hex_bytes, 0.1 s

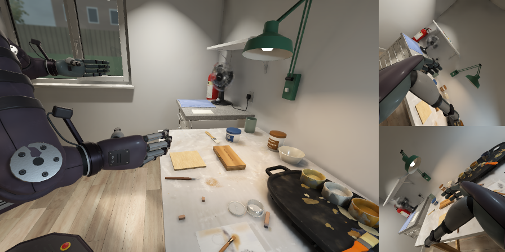R -123 187 437, 3 13 99, 100 1 -3, 114, tips 15 -24 137, 21 109 141, 4 109 141, -13 110 136, -28 111 118. L -384 27 743, 96 -3 -28, -28 0 -96, 114, tips 15 24 137, 21 -109 141, 4 -109 141, -13 -110 136, -28 -111 118. Camera 458, 2 35 94, 100 -4 0

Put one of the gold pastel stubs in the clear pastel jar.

8008008008008008000008008008008008008008007E6800800800800800800800805802806800801800000800800800800800800800800800800800800800800800
